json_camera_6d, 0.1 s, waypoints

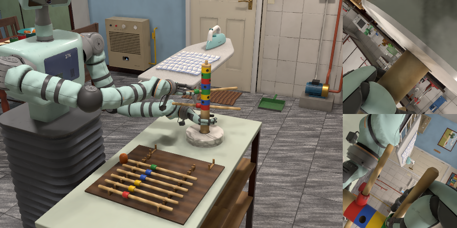R 86 -92 1621, 94 22 27, -16 -42 89, 12, tips 13 26 104, 18 48 105, 3 53 106. L 184 19 1689, 99 -7 11, -13 -42 90, 36, tips 12 -15 105, 18 -63 105, 3 -63 105. Base. Camera 1657, -2 -90 -42
{"right": {"position": [0.086, -0.092, 1.621], "rotation": [-0.315, 0.880, 0.355, -0.160, -0.418, 0.895], "gripper": 0.012, "thumb": [0.013, 0.026, 0.104], "index": [0.018, 0.048, 0.105], "middle": [0.003, 0.053, 0.106]}, "left": {"position": [0.184, 0.019, 1.689], "rotation": [0.015, 0.906, 0.424, -0.133, -0.418, 0.899], "gripper": 0.036, "thumb": [0.012, -0.015, 0.105], "index": [0.018, -0.063, 0.105], "middle": [0.003, -0.063, 0.105]}, "base": [0.000, 0.000, 0.000]}

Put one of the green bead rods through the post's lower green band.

{"right": {"position": [0.093, -0.093, 1.622], "rotation": [-0.317, 0.879, 0.355, -0.156, -0.418, 0.895], "gripper": 0.012, "thumb": [0.013, 0.025, 0.104], "index": [0.018, 0.049, 0.105], "middle": [0.003, 0.053, 0.106]}, "left": {"position": [0.184, 0.019, 1.688], "rotation": [0.016, 0.905, 0.425, -0.127, -0.420, 0.899], "gripper": 0.037, "thumb": [0.012, -0.015, 0.105], "index": [0.018, -0.064, 0.105], "middle": [0.003, -0.063, 0.105]}, "base": [0.000, 0.001, 0.000]}
